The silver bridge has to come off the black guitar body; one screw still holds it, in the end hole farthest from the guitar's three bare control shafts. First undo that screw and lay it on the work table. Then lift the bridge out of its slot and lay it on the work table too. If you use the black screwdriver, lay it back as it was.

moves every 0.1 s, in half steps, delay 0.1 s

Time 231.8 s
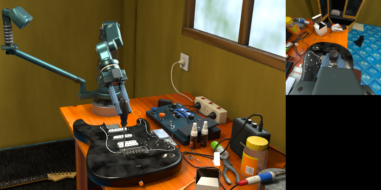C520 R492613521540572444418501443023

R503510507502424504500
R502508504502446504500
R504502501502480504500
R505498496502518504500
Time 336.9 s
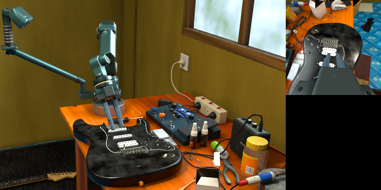C520 R488633531534579450413507452020

R515528471489494505500
R506518487
hold
hold
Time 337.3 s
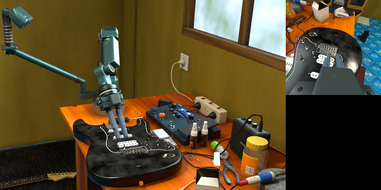C520 R490637525534577446415500447017

hold
hold
hold
R503512492
R506522487
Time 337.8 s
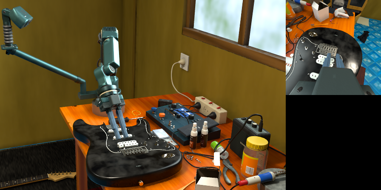C520 R490638525533577445415500447017

R510532482
R508532484
R506522487
hold
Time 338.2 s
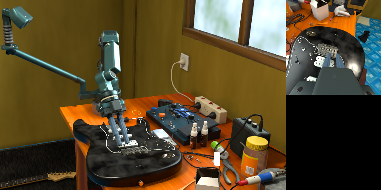C520 R492643522534577445415500447017

hold
R500500500500500500497
hold
R500500500500500500497
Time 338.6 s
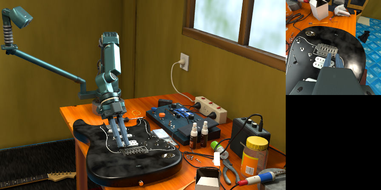C520 R492643522534577445415500447014

hold
R500500500500500500497
hold
R500500500500500500497
